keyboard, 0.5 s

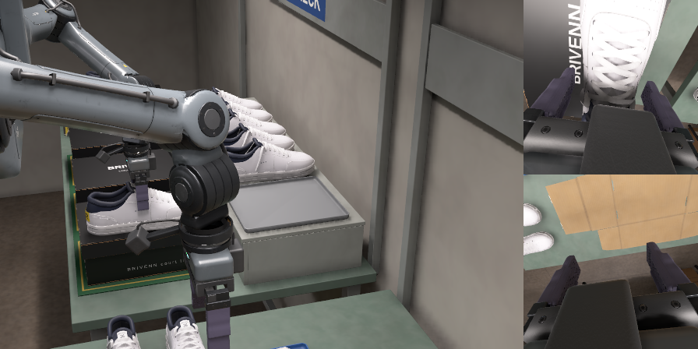R -72 569 768, 0 100 0, 28 0 -96, 94. L -319 796 1604, 0 100 0, 29 0 -96, 94. Base. Camera 1004, 0 42 91, 100 0 0

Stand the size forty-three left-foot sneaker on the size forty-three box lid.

L> r78
